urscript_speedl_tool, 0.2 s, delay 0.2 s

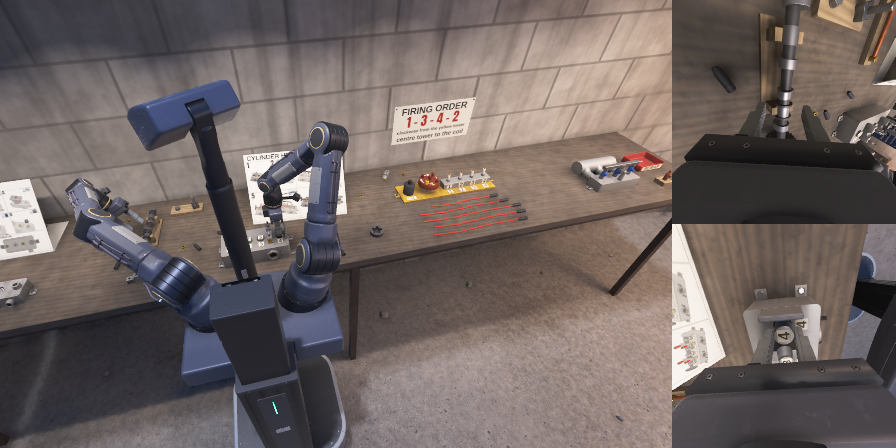R -243 928 985, 0 100 -1, 23 0 -97, 29. L -835 941 1034, 49 87 11, 84 -50 20, 52. Base. Camera 1037, -1 68 73, 100 2 0

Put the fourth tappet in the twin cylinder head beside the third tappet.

speedl(in_tool([0.000, -0.002, 0.009, 0.02, -0.02, -0.02]), a=5) # right
rq_move(252) # right
speedl(in_tool([0.000, 0.000, 0.000, 0.00, 0.00, 0.00]), a=5) # left
rq_move(135) # left
set_base([0.000, 0.000, 0.00])
